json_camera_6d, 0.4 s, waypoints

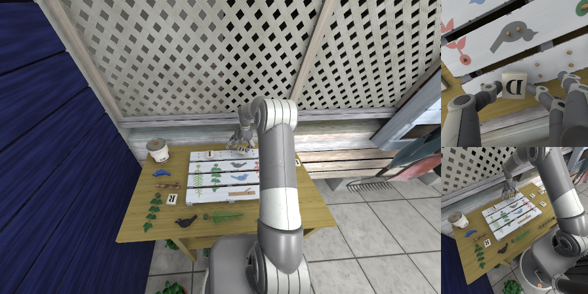R 143 9 994, 0 70 71, -93 -25 25, 45, tips 0 -36 175, 30 95 176, 0 32 178, -30 95 176. Base. Camera 810, 0 -70 -71
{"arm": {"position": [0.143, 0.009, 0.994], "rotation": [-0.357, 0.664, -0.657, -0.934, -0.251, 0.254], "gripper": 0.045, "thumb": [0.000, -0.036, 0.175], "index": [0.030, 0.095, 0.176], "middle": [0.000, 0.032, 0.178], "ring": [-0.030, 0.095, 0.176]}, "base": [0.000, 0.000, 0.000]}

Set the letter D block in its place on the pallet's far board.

{"arm": {"position": [0.079, 0.021, 1.000], "rotation": [0.055, 0.711, -0.702, -0.999, 0.038, -0.039], "gripper": 0.030, "thumb": [0.000, -0.027, 0.173], "index": [0.030, 0.095, 0.176], "middle": [0.000, 0.018, 0.174], "ring": [-0.030, 0.095, 0.176]}, "base": [0.000, 0.000, 0.000]}
